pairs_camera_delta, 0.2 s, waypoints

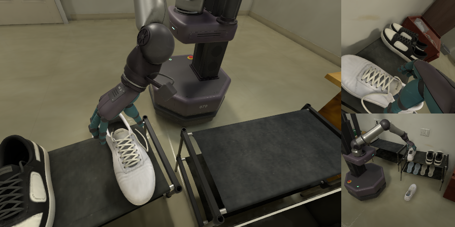R -131 47 421, -5 67 74, -86 34 -37, 93, tips 15 -7 125, 21 101 126, 4 101 125, -13 101 122, -27 98 105. Camera 825, 5 -67 -74

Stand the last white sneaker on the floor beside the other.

position x=-2 y=+27 z=+30 rotation rx=-0.1 ry=-0.2 rz=-0.2 grip=+1 thumb thumb_x=+0 thumb_y=+0 thumb_z=+0 index index_x=+0 index_y=+0 index_z=+0 middle middle_x=+0 middle_y=+0 middle_z=+0 ring ring_x=+0 ring_y=+0 ring_z=+0 little little_x=-1 little_y=+3 little_z=-2
